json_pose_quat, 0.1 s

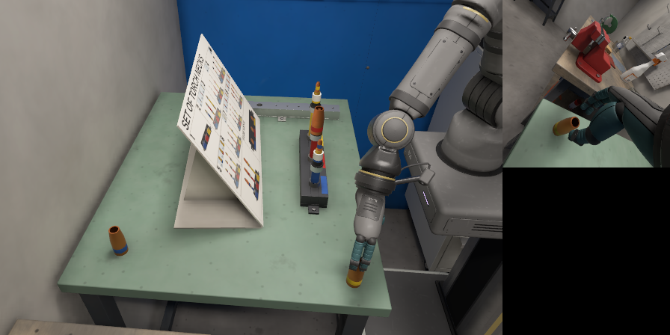R 353 319 86, 1 0 -100, 34 94 0, 41, tips 13 12 105, 20 66 105, 6 66 105. Base. Camera 506 747 627, 7 -76 -64, -100 -9 0
{"arm": {"position": [0.353, 0.319, 0.086], "rotation": [0.003, 0.170, 0.985, 0.000], "gripper": 0.041, "thumb": [0.013, 0.012, 0.105], "index": [0.020, 0.066, 0.105], "middle": [0.006, 0.066, 0.105]}, "base": [0.000, 0.000, 0.000]}

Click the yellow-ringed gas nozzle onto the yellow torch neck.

{"arm": {"position": [0.352, 0.318, 0.055], "rotation": [0.003, 0.174, 0.985, -0.001], "thumb": [0.013, 0.012, 0.104]}}
